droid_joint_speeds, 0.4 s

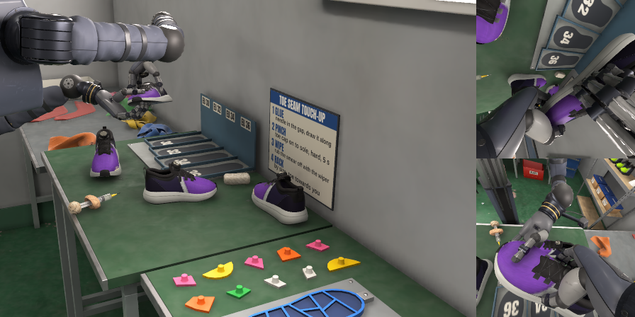R joints 82 11 -79 59 101 -98 -64, 544 -43 1111, -6 -37 -93, -49 82 -29, 61, tips 15 5 125, 21 83 125, 4 80 125, -13 81 121, -27 90 109. L joints 12 13 -36 114 -129 48 -25, 475 -94 1113, 42 -84 34, -8 34 94, 22, tips 15 -27 124, 21 -65 124, 3 -62 124, -12 -56 120, -28 -62 109. Torso joints 844. Base. Camera -666 -1238 1504, 77 54 -34, 57 -82 0

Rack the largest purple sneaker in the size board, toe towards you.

[0.00, 0.00, 0.00, 0.00, 0.00, 0.00, 0.00, 0.61, 0.001, 0.010, -0.005, -0.001, -0.017, -0.001, 0.000, -0.016, -0.001, 0.002, -0.007, -0.002, 0.001, -0.010, 0.001, 0.00, 0.00, 0.00, 0.00, 0.00, 0.00, 0.00, 0.93, 0.000, 0.000, 0.000, 0.000, 0.000, 0.000, 0.000, 0.000, 0.000, 0.000, 0.000, 0.000, 0.000, 0.000, 0.000, 0.000, 0.000, 0.000, 0.000]
